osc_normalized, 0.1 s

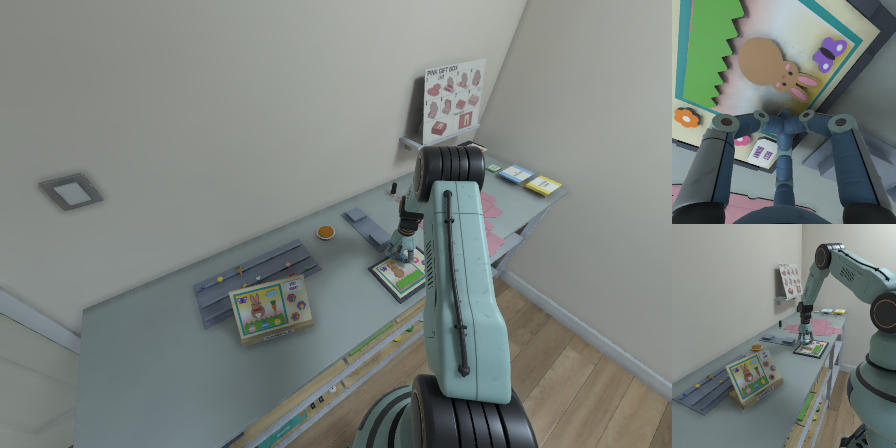R 408 -380 16, -1 0 -100, 100 -2 -1, 0, tips 0 -7 133, 6 4 133, -6 4 133. Base. Camera 38 164 770, 61 -41 -68, -56 -83 0

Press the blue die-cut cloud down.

[0.000, 0.000, 0.000, 0.000, 0.000, 0.000, 0.92, 0.000, 0.041, -0.040, -0.052, -0.032, -0.059, 0.051, -0.028, -0.059, 0.000, 0.000, 0.000]
